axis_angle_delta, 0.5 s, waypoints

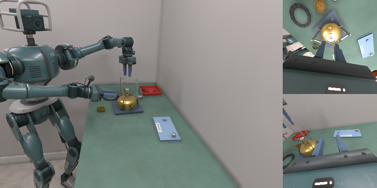R 561 97 203, 58 79 -20, 81 -59 0, 40. L 478 348 243, 0 0 -100, 100 -9 0, 30. Base. Camera 1155 -614 590, -47 80 -38, 86 52 4

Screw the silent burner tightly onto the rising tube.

right position: 0.0 0.0 0.0
left position: -4.3 7.5 -8.3; rotation: 0.00 0.00 1.00 25.3; gripper: 1.6
